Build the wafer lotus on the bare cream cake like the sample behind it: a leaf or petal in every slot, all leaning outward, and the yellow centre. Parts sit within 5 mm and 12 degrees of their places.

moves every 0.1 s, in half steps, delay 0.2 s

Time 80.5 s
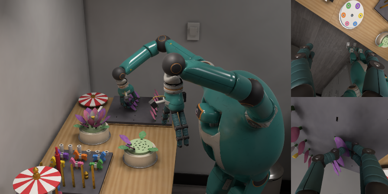C527 R476772770524593528404527490000t500506637i512519648m488519647e522689787 L522678542501600500464501593126t500575645i512426647m488426647e586653559

Rt500502498m500497500
Rt500503497i500498500
Rt500504498m500497499
Rt500502499m500496499
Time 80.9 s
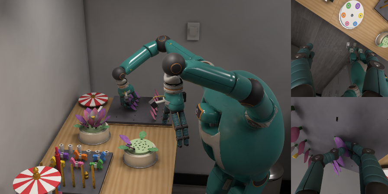C527 R476772770524593528404527490000t500506636i512518647m488517648e522689787 L522678542501600500464501593126t500575645i512426647m488426647e586653559

hold
hold
R500492500
R500484500
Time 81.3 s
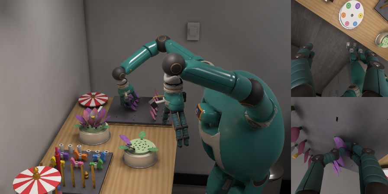C527 R476772770524593528404527490000t500506636i512518648m488517648e522689787 L522678542501600500464501593126t500575645i512426647m488426647e586653559

R500480500
R500476500
R500458500
R500442494501506503500
